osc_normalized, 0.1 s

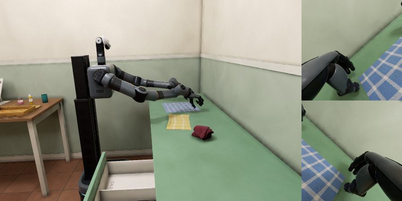R 809 -59 852, 30 8 -95, 93 19 31, 35, tips 17 21 123, 26 72 125, 6 73 125, -13 40 66. L 809 239 844, 30 -4 -95, -94 14 -31, 35, tips 17 -21 123, 26 -73 124, 6 -73 125, -13 -40 66. Base. Camera 366 -1622 1338, 4 96 -26, 100 -5 -4

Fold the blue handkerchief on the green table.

[-0.058, -0.012, 0.107, -0.001, -0.001, 0.058, 0.08, 0.000, 0.000, 0.000, 0.000, 0.000, 0.000, 0.000, 0.000, 0.000, 0.000, 0.000, 0.000, -0.055, 0.015, 0.105, 0.000, 0.000, 0.026, 0.09, 0.000, 0.000, 0.000, 0.000, 0.000, 0.000, 0.000, 0.000, 0.000, 0.000, 0.000, 0.000, 0.000, 0.000, 0.000]
